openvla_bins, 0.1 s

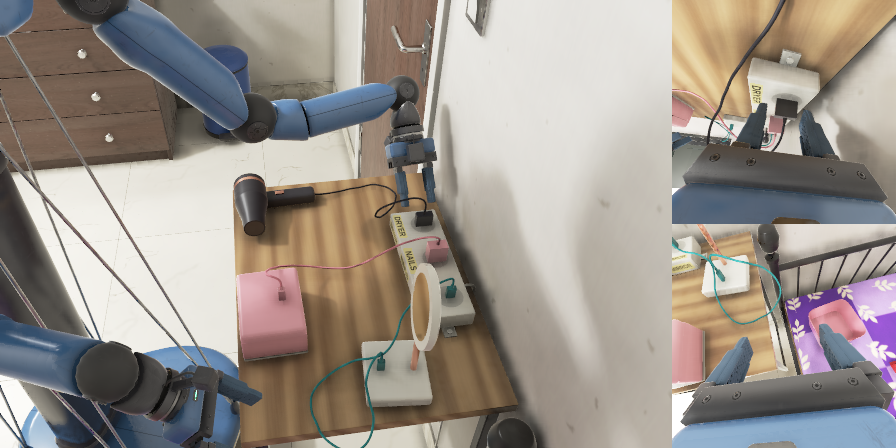R -127 297 863, 74 48 47, 5 66 -75, 94. L 173 -53 1255, 16 99 6, 98 -17 14, 47. Base. Camera 907, 0 -72 -69

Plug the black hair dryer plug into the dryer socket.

128 128 128 128 128 128 255 115 122 120 123 121 120 127 128 128 128
